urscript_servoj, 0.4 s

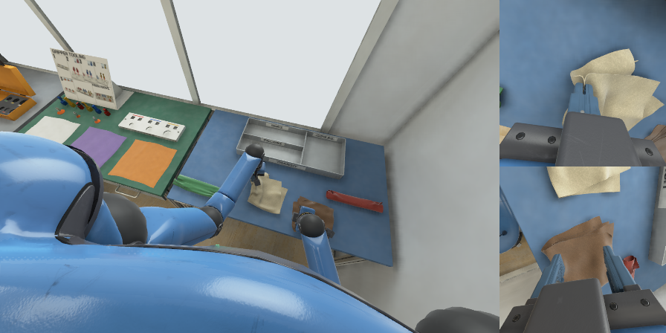R joints -25 -21 118 -10 -74 -65, 378 -122 98, 42 0 -91, 91 0 42, 60. L joints -12 14 78 0 -91 25, 513 126 58, 1 0 -100, 23 -97 0, 2. Torso joints 808. Base. Camera 95 20 897, 49 15 -86, 29 -96 0
servoj([-0.4293, -0.3682, 2.0575, -0.1825, -1.2895, -1.1272]) # right
rq_move(91) # right
servoj([-0.2039, 0.2398, 1.3632, 0.0006, -1.5969, 0.4369]) # left
rq_move(249) # left
set_torso([0.808])
set_base([0.000, 0.000, 0.0000])

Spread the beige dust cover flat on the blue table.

servoj([-0.2039, 0.2412, 1.3488, 0.0005, -1.5840, 0.4369]) # left
rq_move(255) # left
set_base([0.000, 0.000, 0.0001])
